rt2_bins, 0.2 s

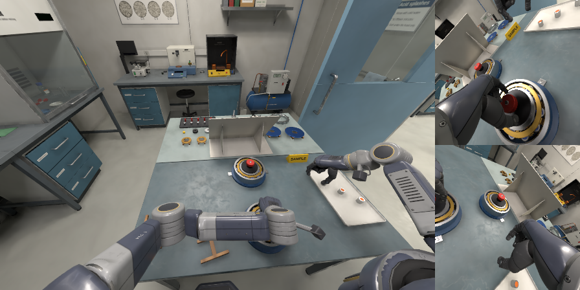R 461 -457 172, 0 0 -100, 82 58 0, 28, tips 15 17 124, 15 76 126, 6 43 74, -10 40 66, -21 39 59. L 345 -232 93, 0 0 -100, -93 37 0, 37, tips 15 -11 125, 15 -82 126, 6 -43 74, -10 -40 66, -21 -40 59. Base. Camera 117 -10 682, 75 -6 -66, -8 -100 0

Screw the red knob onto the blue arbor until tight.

0 128 128 128 128 128 128 182 128 128 128 128 128 128 128 128 128 128 128 128 128 128 128 128 128 128 128 127 130 157 128 128 128 128 128 128 128 128 128 128 128 128 128 128 128 128 128 128
